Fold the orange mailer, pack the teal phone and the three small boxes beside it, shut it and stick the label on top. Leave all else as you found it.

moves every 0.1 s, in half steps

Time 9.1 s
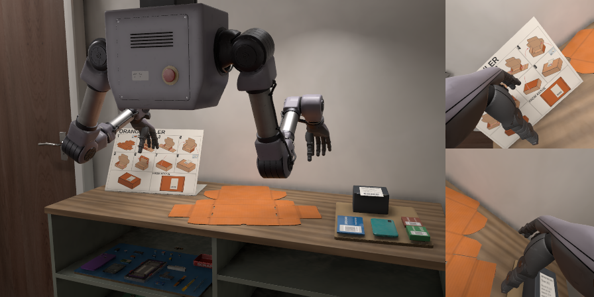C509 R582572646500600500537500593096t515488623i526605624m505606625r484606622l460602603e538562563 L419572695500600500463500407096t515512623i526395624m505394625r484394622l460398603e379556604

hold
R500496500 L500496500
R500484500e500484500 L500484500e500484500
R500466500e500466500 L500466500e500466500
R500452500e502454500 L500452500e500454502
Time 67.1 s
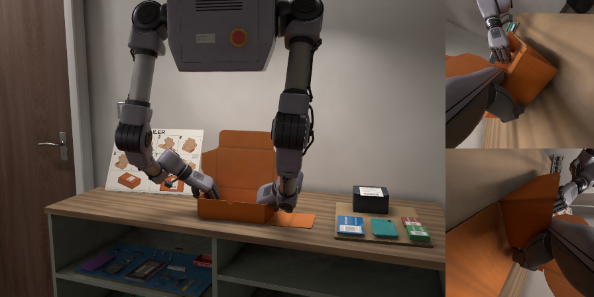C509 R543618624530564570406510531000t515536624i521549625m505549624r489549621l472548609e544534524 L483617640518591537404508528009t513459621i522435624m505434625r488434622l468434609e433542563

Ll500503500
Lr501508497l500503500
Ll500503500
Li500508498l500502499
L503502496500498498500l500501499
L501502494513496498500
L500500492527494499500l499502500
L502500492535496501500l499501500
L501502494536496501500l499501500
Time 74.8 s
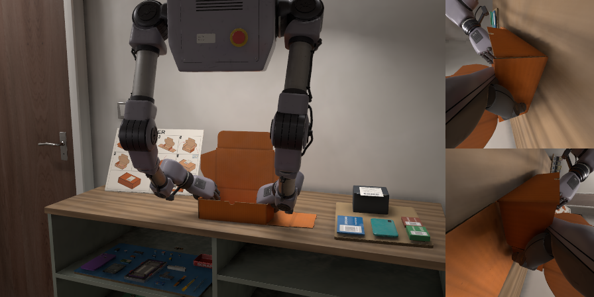C509 R543618624530563571406510532000t516537624i521550625m505551625r489550622l471551609e543534524 L484616640515567573404493527005t515459623i522439624m505440625r488440621l470442609e440539549

R500508490488500522500t501520492i499489495m500495498r500497499 L501526496497498485500t503475488i499511496
R503500493482500529500t501507498i500496499m500499499r500499500 L501524496495498483500
R505494495484500532500t502500500i500501501m500501500r500501500 L503522496495500483500m500506498
R505494497490498519500t503500500i500502500m500501500l500501500 L503520496500502488500
Rt503500500i500502500m500501500
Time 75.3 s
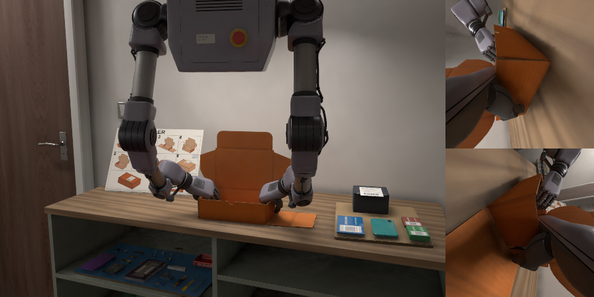C509 R543618623517578560405497531002t515534625i521550625m505552625r489552623l471553609e553535524 L484617640518571568403501524004t511460623i521442624m505440624r488440621l469440610e439539550

Rt502501499i500503500m500501500r500500499l500501500
Rt502499499i500502499m500503500r500502499l500502500
Rt501495499i501514500m500509500r500503498l498511501
Rt500490499i502519499m500512500r499515500l498510500
Rt499490500i502516500m500510500r499512500l498511500
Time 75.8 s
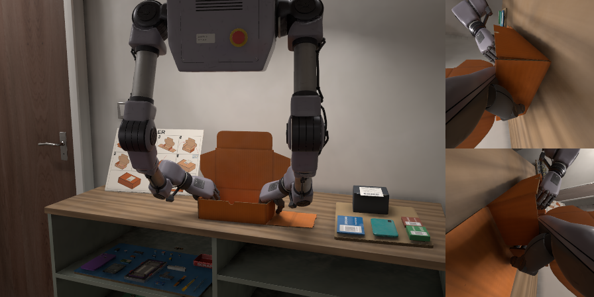C509 R543618623516578561405496531021t516526624i522562624m505562625r488562621l469563609e553535524 L484617640518571568403502524004t511460623i521442624m505441624r488440621l469440610e439539550

Rt499496501i501512501m500506501r499509501l499505500
Rt499501501
Rt499503501i500505501
Rt500503500
R501504496i500501501
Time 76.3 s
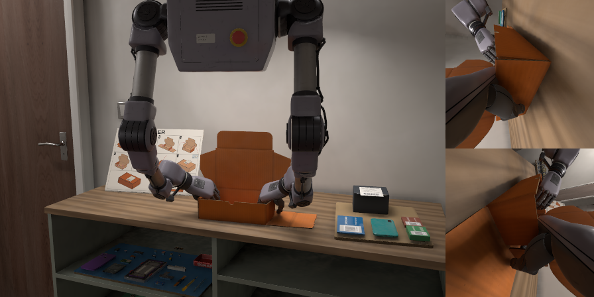C509 R543618623516578561405496531027t515526625i523570625m505566626r487567622l468567610e553535524 L484617640518571568403501524004t511460623i521442624m505441624r488440621l469440610e439539550

hold
Ri500500501
Ri500499500
Ri500499500
R501486496493500503500i500498500
R500456490482498507500
R501432486474498509500i500498500
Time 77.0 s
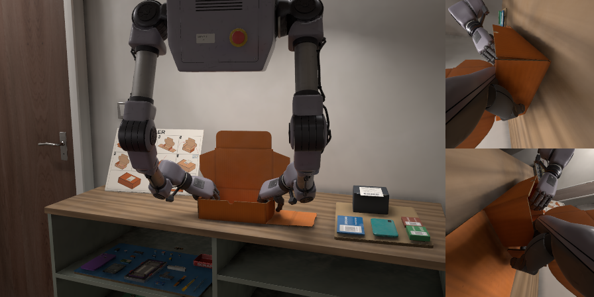C509 R542614622514581556405495531025t515527624i522568626m505566626r487567622l468567610e556534522 L484617640519571568403502525004t511460623i521442624m505440624r488440621l469440610e439539551

R501422484469498512500 L502518498
R511424484469496514500 L498518498505502495500
R532428484471492515500 L495518493505498493500
R557442489481490517500t500497500i500503500m500503500r500503500l499503500 L490518490505494493500
R583464492490486519500t500494500i501507500m500507500r499507500l499507500 L487520485503492493500
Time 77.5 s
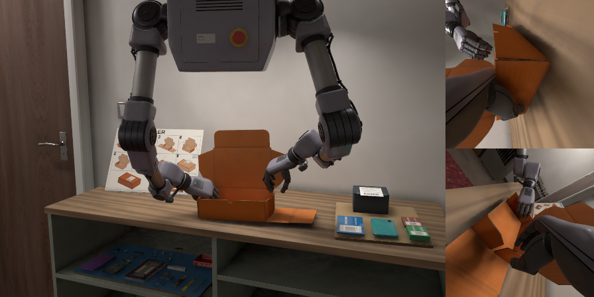C509 R548596618501594535404491528026t515526624i522567626m505567626r487567622l468568610e577531521 L484617640519570569403505522004t511459623i522441624m505440625r488439622l469440610e439539550

R599482495494484519500t500491500i501509500m500510500r499509500l498509500 L483520482504492491500
R602496499499486516500t500489500i501510500m500511500r499510500l498510500 L482518478503492493500
R591518501500488512500t500490500i501509500m500509500r499509500l498508500 L478518475503490493500
R570544505l499506500 L480518476503490493500
R542546506500498502500 L483518481
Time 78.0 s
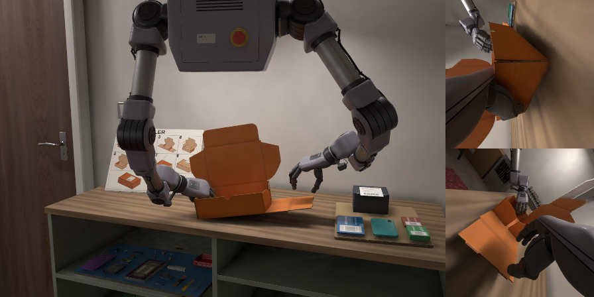C509 R571597618485593533404479517054t515512625i524581626m505581626r486581622l465582610e598527530 L481617638519570569402513514004t511459623i522440624m505439625r488439622l469440610e438538548

R516528499 L487518483504496499500
R503508496
hold
hold
hold
hold
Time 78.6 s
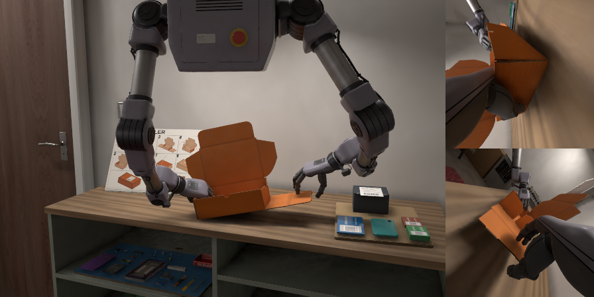C509 R574600619485593532404479517055t515512624i524582626m505582626r486582622l464583610e597528531 L480617638519569569402514513004t511458623i522439624m505439625r488439622l469441610e438538548

R498502491
hold
hold
hold
R492492486500506500500
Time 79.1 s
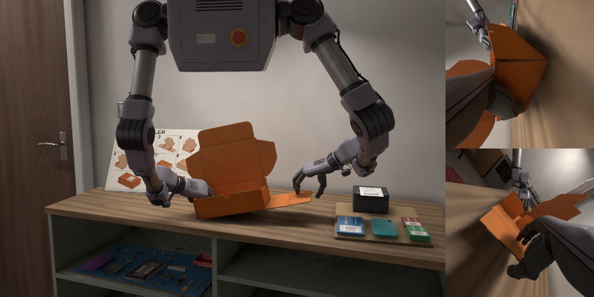C509 R573600619485593533404479517055t515512624i524582626m505582626r486582622l464583610e597528531 L480617638519569569402514513004t511458623i522439624m505439625r488439622l469441610e438538548

R486486479500510500500
R488502479500508500500
R492520490
R486520499
R477506502
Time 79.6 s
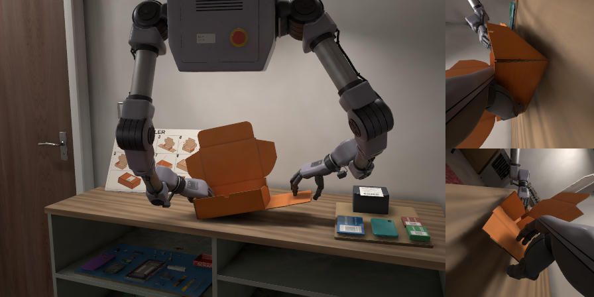C509 R570601617487593534405479522055t515512624i524582626m505582626r486582622l464583610e595528528 L480617637519569569402514513004t511458623i522439624m505439625r488439622l469441610e438538547

R469486502499500504500
R461470501500500508500
R455458502502500511500 L497518485505500507500
R449452502502500511500 L499518485506500513500
R438454504502498511500t501505500 L499518485507500516500
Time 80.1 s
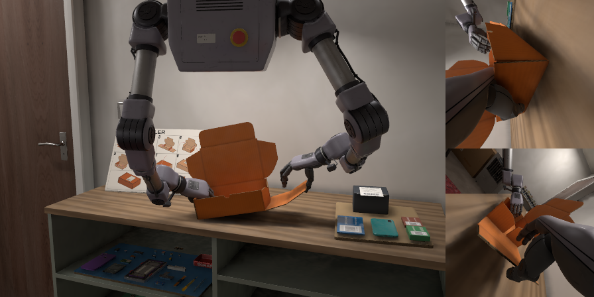C509 R560593618481592535406473522059t514508624i524582626m505582626r486582622l464583610e591528526 L480617637516570570401510513004t511458623i522439624m505439625r488440622l469441610e438538547

R436460506502498511500t501505500 L501518486507500516500
R435468508500500510500t501505500 L501516486505498515500
R448476506500500508500 L501516486505498515500
R505498495502500509500 L498516487504500511500
R571522481502500511500 L498516487
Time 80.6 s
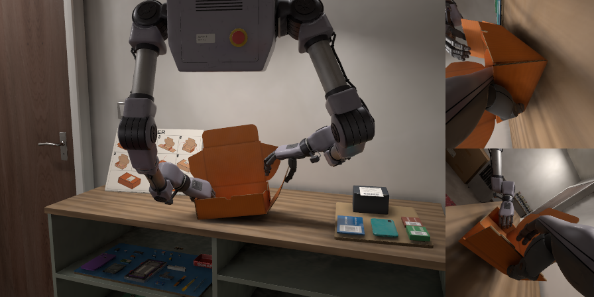C509 R548586621474589536409465521055t515512624i524582626m505582626r486582622l464583610e585531525 L480617637508569572401498513004t511458623i522438624m505439625r488440621l470442609e440537544

R605534475
R608538476
R608534476
R604526477t500499500
R594524477t499498500
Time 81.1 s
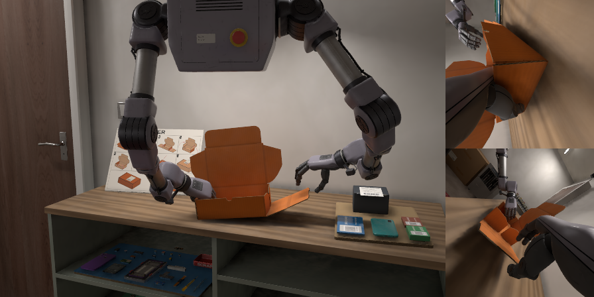C509 R576594615470588537410461520054t516513624i524582626m505582626r486582622l464583610e601524528 L480617637508569572401498513004t511459623i522439624m505439625r488440621l470442609e441537544

R577522482
R545514488
Rt500499500
hold
hold
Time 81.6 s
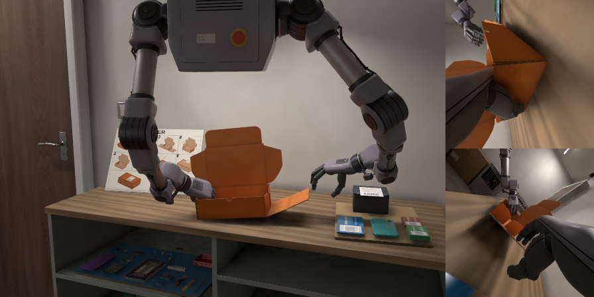C509 R587597613471588537410462520056t515511624i524582626m505582626r486582622l464583610e605522530 L480617637507569572401498512004t511459623i522439624m505439625r488440621l470442609e441537544

R503538493 Lt508474488i499512496m500507497
R503566493 Lt508474487m500508497
R482550497 Lt508473487i499512496
R467510502
R459478500 L496516489504502503500
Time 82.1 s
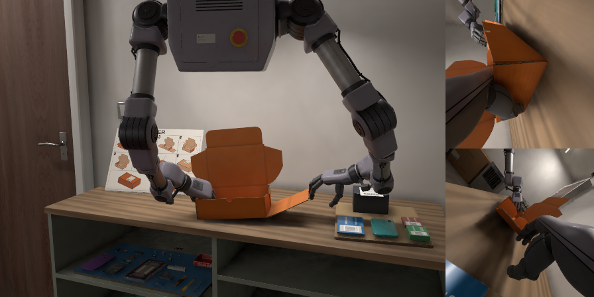C509 R585605613471588537410462520055t515511624i524582626m505581626r486582622l464583610e599528533 L480617637507569572401498512004t510459623i522439624m505439625r488440621l470442610e441537544

R457458502m500503500 L494516489503502505500
R453452503m500504500 L494514489503502505500
R448456504m500504500
R446462504m500504500 L494514489504504503500
R444466506 L496514491503502505500
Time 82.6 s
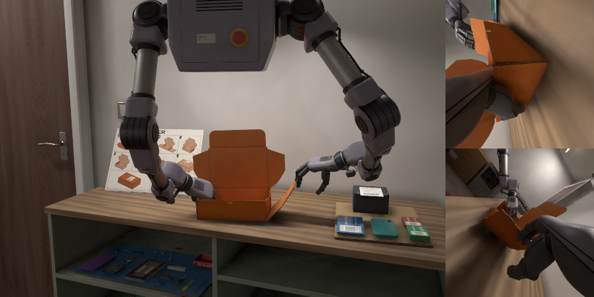C509 R572594615471589537410462521056t515511624i524582626m505582625r486582622l464583610e599525527 L481617637505569573401494512004t510459623i522440624m505440625r488440621l470442610e441536543

R442472505 L496514489503502505500
R437478508t500499500i500502499m500503500r500501500l500501500 L496514489503502505500
R412480514500498498500 L496514489503502505500
R387482517t500498500i500502500m500503501r500502500l500501500 L496514489503502505500
R393500518499500494500m500503500
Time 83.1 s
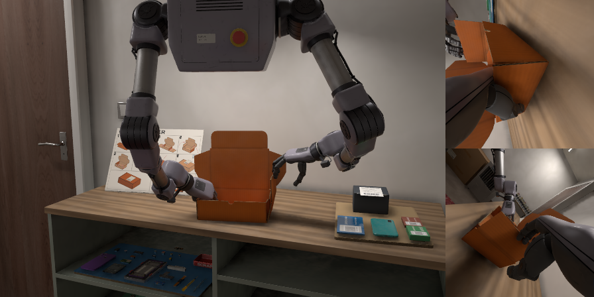C509 R554588619472589537409464520058t515511624i524583625m505584625r486583622l464584610e586530525 L481617637502568573401491512004t510459623i522440624m505440625r488440621l470442610e442536543

R416522514496500489500i500502500m500501500r500502500l500501500
R439536509495500485500t500498500i500504500r500502500l500502500
R456544506495500483500
R469552504496500481500t500497500i501508500m500501500r500503500l500502500
R477554502496500481500t500499500i501506500m500500501r500501500l500500499
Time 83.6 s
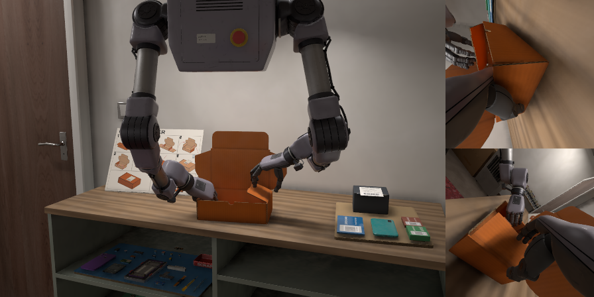C509 R536595622484593534405476521062t515508624i524584625m505586625r486586622l464586610e567537528 L481617637502568573401490512004t510459623i522440624m505440625r488440621l470442610e442536543

R484548499495502483500i500505500m500501500
R490544500497502483500t500502500i500499500m500498500r500499500
R494536499501500486500t500503500m500499499r500497500l500499500
R496528497504500489500t501509500i500494500m500498500r500495500l501496501
R499524496506502491500t501519498i499489500m500495499
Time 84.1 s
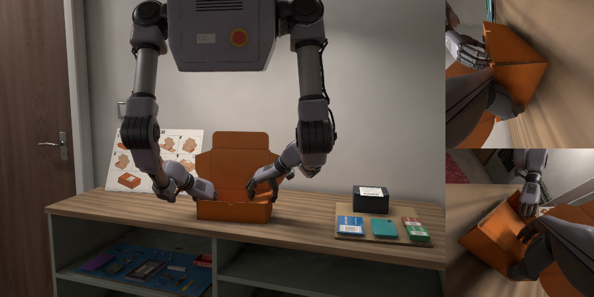C509 R534607623499594533403491522060t515511624i524586625m505585625r486584622l464584609e560538531 L481617637502568573401489512004t510459623i522440624m505440625r488440621l470442610e442536543

R501522496508502491500t501519498i499488500m500494500r500495500l501495500
R503520496507500493500t502527495i499485499m500493499
R502522498507500493500t503527494i499487498m500495499
R500520498507500493500t504528493i499485498m500491499r500498500l500499500
R496520497507500495500i499488498m500492499r500495500l501496500
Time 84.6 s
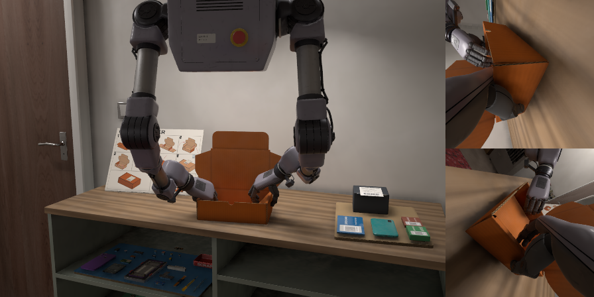C509 R536612624507592540403497523036t514523623i523573624m505575624r486579622l465579609e558538529 L481617637502568573401490512004t510459623i522440624m505440625r488440621l470442610e442536543

R496518499507500495500r501492500l502492500
R496516499505502497500m500497500
R496514499501502494500t504518496i500496500
R498514500497500493500t504520494i500497499
R498514498497500493500t504522493i500496499m500499500
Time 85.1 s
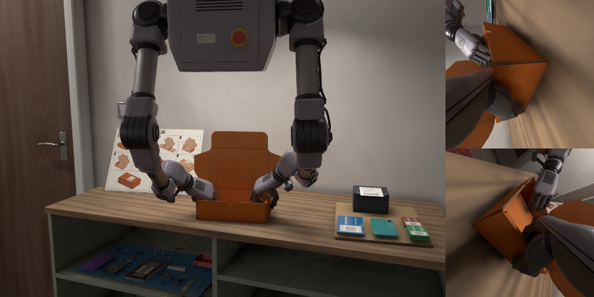C509 R537615624513590542403503523023t514529622i522566624m505569624r487571622l467571609e556538529 L480618636501568573401489512004t510460623i522441624m505441625r488441621l470442609e442536543

R498512498497500493500t504525492i499491498m500494499r500499500l500499500
R499514496497500493500i499489498r500495500l501496500
R501516496497500495500l501495500
R505518495498500498500i499488497
R509520496500498502500
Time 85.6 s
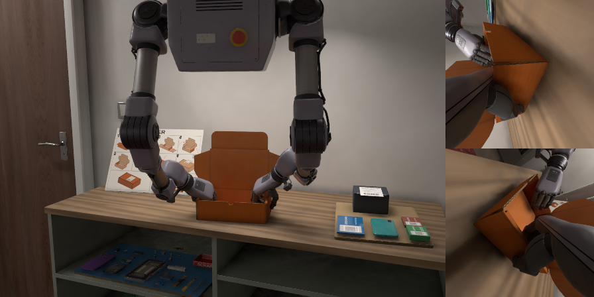C509 R538615624516590541403507524021t514531622i522567624m505567624r488566622l468567609e556537529 L480617637501568573401489512004t510460623i522441624m505441625r488441621l470442609e442536543

R516522493501498506500
R524522492500500508500
R524522492502500513500
R522520494502498513500r500495498
R522518494502498513500
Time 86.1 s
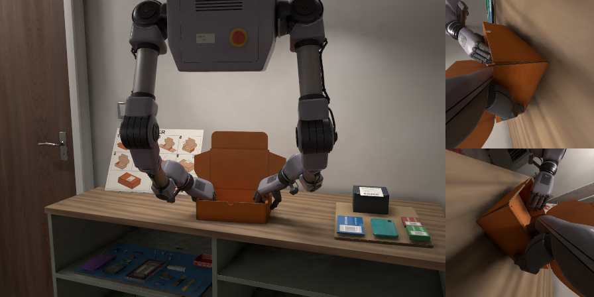C509 R540616624505590544403494522019t514538621i523572624m505571625r487569622l468566609e561538529 L480617637501568573401489512004t510460623i522441624m505440625r488441621l470442609e442536542

R520518494502500511500
R520516494t504516494m500491498r500494498
hold
Rr500494498l500498500
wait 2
R515510495
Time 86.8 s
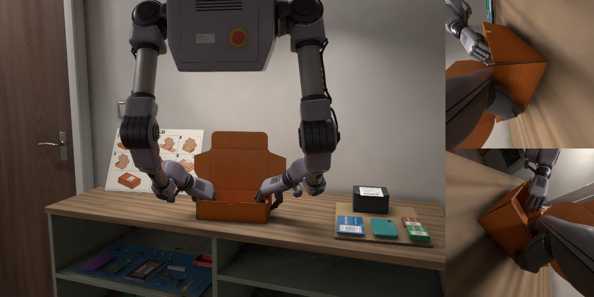C509 R540616624498589546403487521019t514540620i523573625m505573625r487571622l468568610e562538530 L480617637501568573401489512004t510460623i522440624m505440625r488441621l470442610e442536542

R515506495
R515502495498502491500
R518498493497502485500
R520498494496504481500r500495499
R521496496496504477500
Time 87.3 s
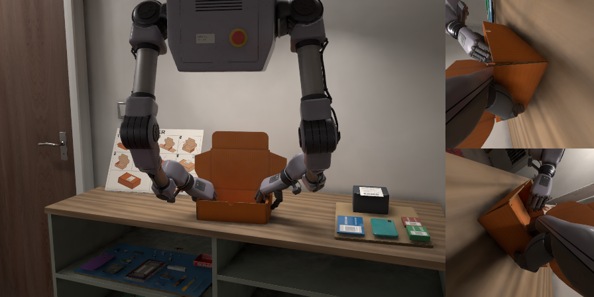C509 R541615623504590544403494522018t515540621i523574625m505573626r487571622l468567610e562537529 L480617636501568573401489512004t510459623i522440624m505440625r488440621l470442610e443536542

R521496498497502473500
R523498496495502473500t502512494
R523498496495502475500 L495514495
R521500498497502475500t501508496
R519502498499502484500
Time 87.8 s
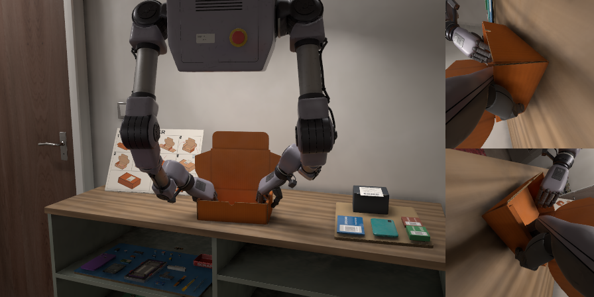C509 R543614622523589540404515522010t517548617i523574625m505573626r487571622l468566609e559537527 L481617636501568573401489511004t510459623i522440624m505439625r488440621l470442610e443536542

Rt501506498i498481496m500488497r500495499l500498500
R515500499499502496500t501505498
hold
R515502499l500497500
Ri498481495
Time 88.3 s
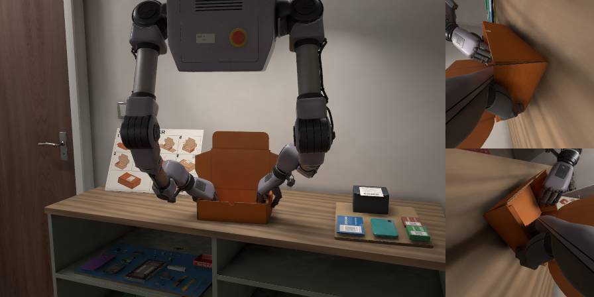C509 R543614622527588539405519523007t517550617i523571626m505571626r487569622l468566610e558537527 L481617636501568573401489511004t510459623i522439624m505439625r488440621l470442610e443536542

R515502497502500498500
R513504494515498497500t501504498l500497499
R512504490527496495500
R512506490536496495500i499482495
R513508494540494495500t501504498m500490497r500496499l500499500
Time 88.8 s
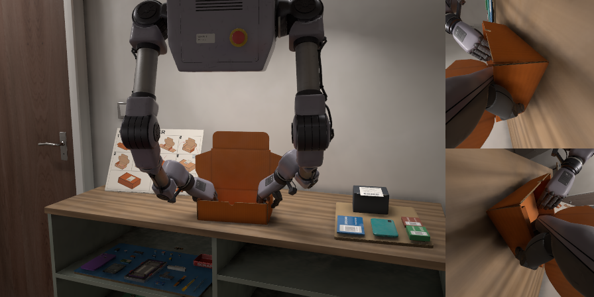C509 R543614622526578556404516522006t517549618i523570625m505570626r487568622l468564609e556534523 L481617636501568573401489512004t510459623i522439624m505439625r488440621l470442610e443536542

R513510498535496497500i499483496
R515514499531498496500i499484496
R514516501521500496500m500492497
R516518501511502496500t501504498m500492497r500496499
R516520501l500498500
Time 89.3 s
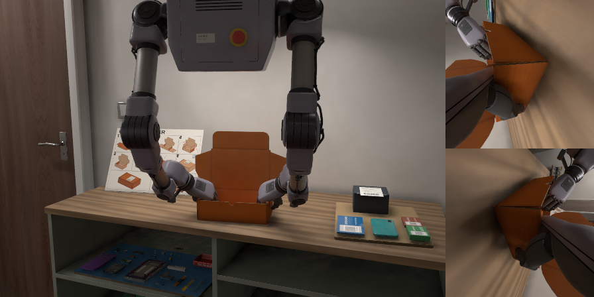C509 R543615622525568569403511523006t517548618i522568625m505568625r487567621l468564609e549533521 L481617636501568573401489512004t510459623i522439624m505439625r488440621l470442610e443536542

R516522501
hold
hold
hold
R511512498508500500500t500503499i499493499m500497499r500499500 L498510498504502499500t504486495i499506498m500504499r500502499l500501500
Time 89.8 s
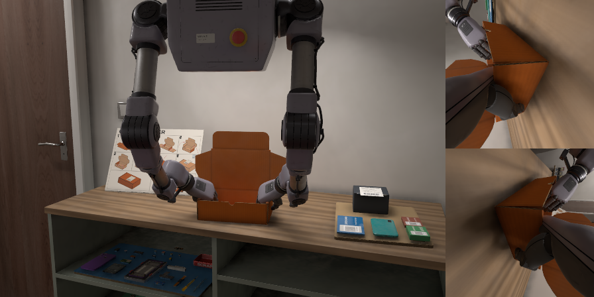C509 R543616623525568569403513522006t517547618i522568625m505567625r488566621l469563609e549533521 L481617636501568573401489511004t510459623i522439624m505439625r488440621l470442610e443536542

R503508494507502503500t499500500i500499500m500501500r500501500l500501500 L500508500507502497500t500501500i500501500m500501500r500501500l500501500
R501506496506502509500t500499500i500501500 L500504500503504493500i500499500m500499500r500499500l500499500
R498506498508500514500m500501500r500501500l500502500 L498500498502506490500
R496502497510498512500 L496498497500508488500t501499499i500498500m500498500r500498500l500498500
R494502499508498510500 L496496497500508488500t500499499i500498500m500498500r500498500l500498500
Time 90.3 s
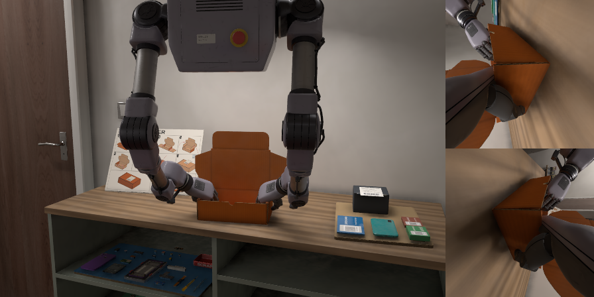C509 R542616622521569569403506524010t516544619i522569625m505569625r487567621l468565609e549534522 L482617636506569572401495513010t510463624i522438624m505438625r488439621l469441610e442536543

R494502499508498512500i500499500m500499500 L494494499500508488500t501502499i500495500m500495500r500495500l499495500
R494498499506498511500t500503499i500498500m500498500 L496494497498508487500t503510500i501492501m500493500r499494500l498491500
R494494501502498511500t501504498i500497500m500498500 L498490500496506491500t505512500m500495500l499494500
R496486501496498509500t501505498i500497500 L500484500493504495500t504508501i500497501m500499500r500498500l499496500
R499472504491498506500t501506498m500499500 L504474503488502498500t502502501
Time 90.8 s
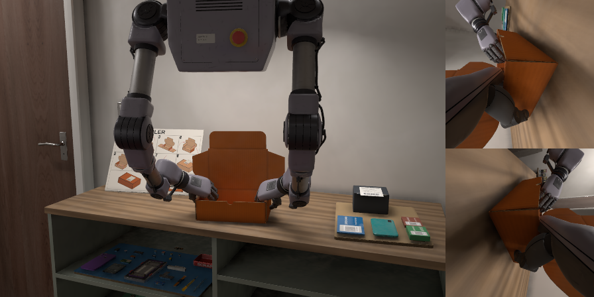C509 R540614622514572568403497523009t516543620i522566625m505567625r487567621l468566609e551534522 L481614635515571568402504518028t515475624i523430626m505432625r487432622l468432610e438537544

R500462502485498505500t501506497l500498500 L504464501482500501500i500502500
R498454498476498508500t501507497 L500456498475502503500
R497446493469498510500 L497448493466502506500t500502500i500500499m500498500r500498500l500498500
R498440487466498510500t500505497i500502500m500502500r500502500l500499500 L494440487464502505500i500499500
R498434477463498511500t501508496i500500499m500499500r500499500l500498500 L490436478462500505500
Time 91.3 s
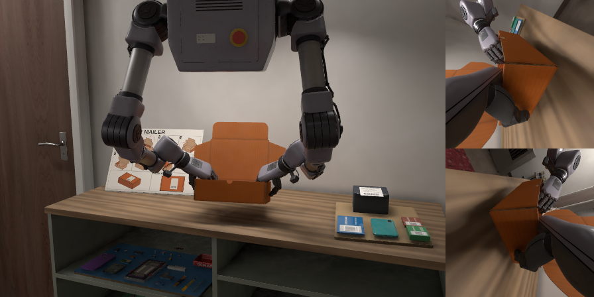C509 R540601619508587548403497523009t516544619i522567625m505567625r487568621l468566610e561533519 L481601632513587547402504518030t515475624i522431625m505431625r487430622l467430610e429535545

R509430455463502513500t500504497i500503500m500503500r500503500l500501500 L477432463460498505500t500504500i500496500m500496500r500496500l499496500
R520428439463506513500i500499500m500499500r500499500l500499499 L460428454461496503500t500502500i500499500m500499500r500498500l500498500
R529440432464506516500t500499499i500502500m500503500r500503500l499503499 L447440449463496501500t500504500i500496500m500496500r500496500l499496500
R530456441471504515500t499484504i501507500m500506500r499506500l498507499 L445458457467496500500t500507500i501494500m500495500r500495500l499494500
R526474462482500511500t499475506i501510500m500510499r499509500l498508500 L457480478480498500500t500508500i500498499m500501498r500502499l499493500
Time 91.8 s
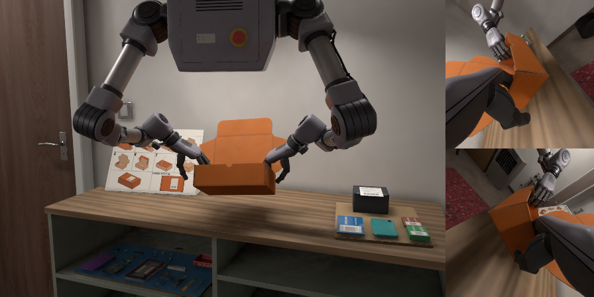C509 R543586605501598521404495528019t516541618i523576625m505575626r487576622l466576609e580526515 L472585620511598519401508514053t515480624i524413626m505411627r485409622l466425610e410529548

R517492485t499476506i501507500m500507499r499506499l499507500 L476500497492498500500i499507499m500510498r501511499
Rt500484503m500501498 Li499511499m500515498r502517499
Rt500491501i500496500m500496498r500496499l500501500 Li499513500m500517498r502518500
Ri499492501m500493498r501492499l500498500 Li499514499m500518497r502520499
Ri499489501m500491499r501491499 L489506504500496502500i499514499m500519497r502522499
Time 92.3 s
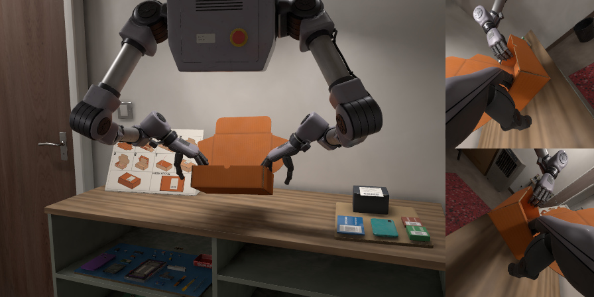C509 R544585603499598517404494528059t515515624i524589624m505588625r486588622l465581609e584525515 L470585619511598516401509515058t515486624i524415625m505412626r485409621l465420610e407528549

Ri499487501m500489498r501489499 Li499515499m500520496r502523498
Ri499485501m500487498r501488499 L489508504i499515499m500521496r502524498
Ri498483501m500486498r501486498 Li499516499m500522496r502522498
Ri498482501m500484498r501485498 Li499516499m500522495r502523497
Ri498481500m500484497r501484498 Lm500523494r502525497
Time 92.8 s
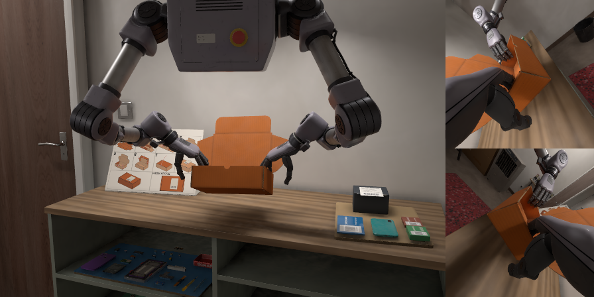C509 R544585603499599517404494528056t515515624i524586625m505586626r486586622l465580609e583525515 L471584619511598516401509515055t515486624i524417626m505414626r486412621l465420610e408528548

Ri498480499m500483497r502483498 Li498517498m500524494r502526496
Ri498480499m500482497r502482498 Lm500525494r502527496
Ri498479499m500481496r502481497 Li498517497m500525493r502528496
Ri498478499m500481496r502481497 Li498518497m500526493r503529495
Ri498478498m500481495r502480497 Lm500526492r503531495
R515510499506500501500i498478498m500480495r502480496 L482514507502494502500m500527492r503531494
R516520503510498500500i498477497m500480495r502479496 L480522510508494502500i498518497r503532493
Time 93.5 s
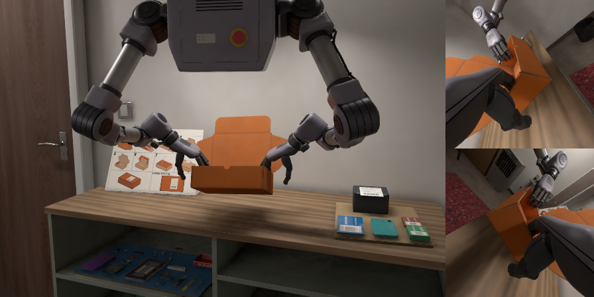C509 R543585604499598519404493528054t515515624i524583626m505583626r486584622l465580609e582525515 L471585619512598517402509515052t515486624i524420625m505417626r486415622l465420610e408529548

R516536511516496499500i498477497m500479494 L479534514514492501500m500527491r503532493
R515550519525496499500i498476497r502478495 L478548518520490500500m500527491r503533493
R515564527531496498500m500478494r502478495 L478562520527488497500m500527491r503533492
R517572530535494499500i498475496r502478495 L475570522533486498500
R518570532535494499500r502478495 L475570524533486498500m500526490
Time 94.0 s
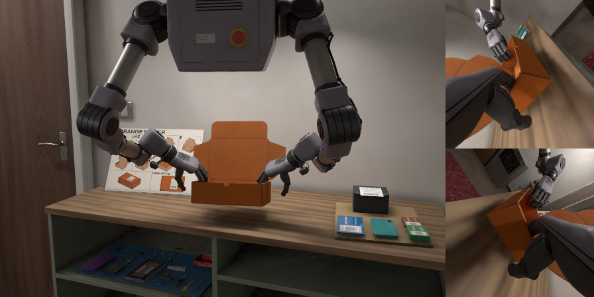C509 R543599612498591541403489520052t515515624i524581626m505581626r486582622l465580609e572529517 L471598623514591539401510512050t515486624i523422625m505419626r486417622l465420610e414529542

R519562530531496496500i498475496m500478493r502478494 L477562522529488499500
R519552526525498497500r502478494 L477554522520488500500m500526490
R519542520517500497500r502478494 L475544522514490501500m500526490r503531491
R519534516511500498500i498476495r502478494 L478536520i499514497
R520526512m500479493 L479526516504492501500
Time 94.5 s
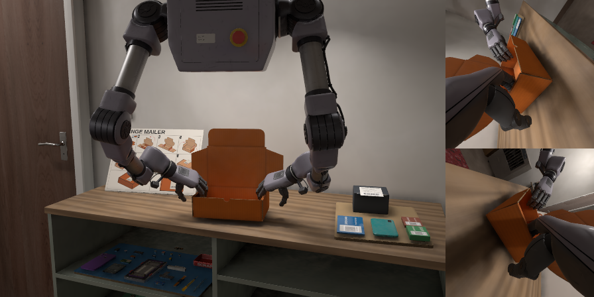C509 R542609618498585553402488515051t515515624i523580626m505580626r486580621l465580609e564534522 L471608628514585551401509511049t515486624i523423625m505421625r486418621l465420610e423532541

R523518506i498476495r502478494 L479518514
R522512502 L477514512i499512498
R522508500
R522506500r502478495 Li499511498
hold
Ri498476495
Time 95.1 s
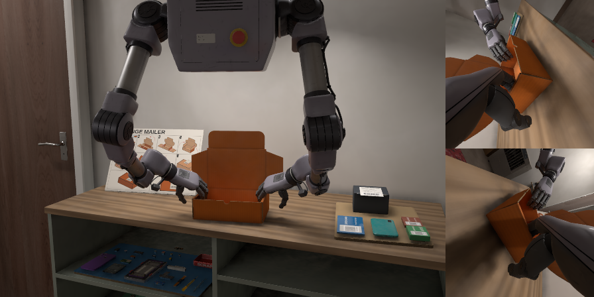C509 R542611620498585553402488515050t515515624i523579625m505580625r486580622l465580609e564535524 L471610629514584552401509511049t515486624i523423625m505421625r486419621l465420610e424533543

Li499510499m500525491r503530492
R520506500 L481506504
R514508501 L485510503i499509499
R508508502 L493510503
R504506503m500481493 L500508500i499507499m500523491r502528493
R497504504i498481496 L509506498i500505499
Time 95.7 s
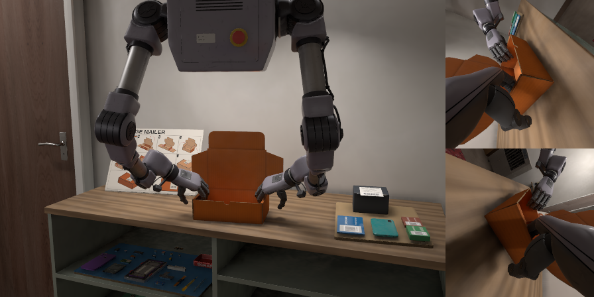C509 R540612620498584554402488515044t515515624i523573625m505573624r487573621l465580609e562535525 L473611629513584553401509510043t515486624i523429625m505428624r487425620l465420610e426533542

R493502503m500487495r501486496 L513506496i500501500m500517493r502522494
R494482499497510495500i499489497m500491496 L509488496495504503500i501494501m500512495
R495454493492518490500i499494499m500496498r501494497 L500464498491518506500i501491501m500507496r501513496
R495432483485516493500i500499500m500499499r500497498 L493440505485520505500m500501500r501508497
R497426473477506502500i500502501m500501500r500499499 L492430509477510504500i500496500m500497501r500504498
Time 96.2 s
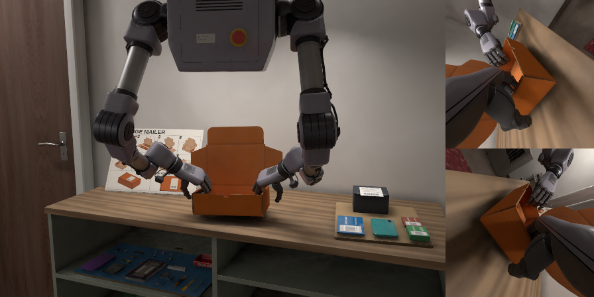C509 R538604618506587548403494524036t515515624i522565624m505566621r487566618l465580609e560533520 L475604628515588546402506519041t515486624i523423625m505438620r488438618l465420610e423533544

R504424460472504507500i500505501m500503501r500499500 L488424498471500505500m500495502r500502499
R510428449470506508500i501506500m500505501r500499500 L477428483468494506500m500493502r500500499
R518438440468506510500i501506500m500505501r500500501 L461438468467492504500m500494502r500501500
R527452442469504512500i500504500m500504502r500501501 L451452466467494500500m500494502r500503500
R526472460478502510500i500501500m500501501r500498501 L459470478476496499500m500499501r501507500
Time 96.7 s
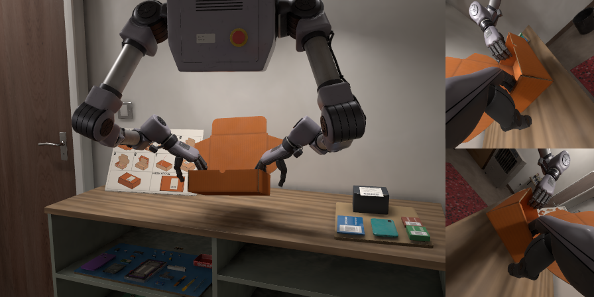C509 R540586605500597523404493529053t515515624i524582625m505582625r486582622l465580609e576526513 L469587621511597520402508516053t515486624i524419625m505417625r486415622l465420610e407528549

R516492481i500495500m500496500 Lr501515498
Ri499491500m500492499r501489499 L485502503m500511499r502520499
Ri499488500m500490499r501487499 Li499508500m500514498r502522498
Ri499487500m500488499r501486498 Li499509500m500516498r502524498
Ri499485500m500487499r501485498 Li499511499m500517497r502525497
Ri498484500m500486498r501484498 Li499512499m500519497r502527496
